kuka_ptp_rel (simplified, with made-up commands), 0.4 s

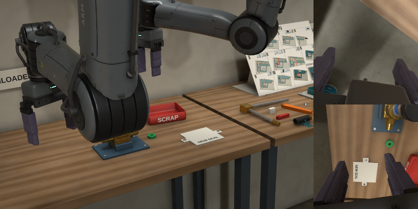R joints 14 11 -9 93 41 -110 66, 491 -305 1116, 0 0 -100, 99 -16 0, 58. L joints 6 -3 -20 95 -4 -102 24, 440 90 1072, 0 0 -100, 0 -100 0, 94. Torso joints 729. Base. Camera -306 587 1421, 62 -71 -33, -77 -64 -5

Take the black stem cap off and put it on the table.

R: PTP_REL {A1 0.06, A2 -0.08, A3 -0.05, A4 -0.07, A5 0.01, A6 0.04, A7 0.04}
L: PTP_REL {A1 0.04, A2 0.04, A3 0.08, A4 0.01, A5 -0.02, A6 -0.03, A7 -0.06}
SET_base({forward 1.3, left -90.1, turn_left 12.47})
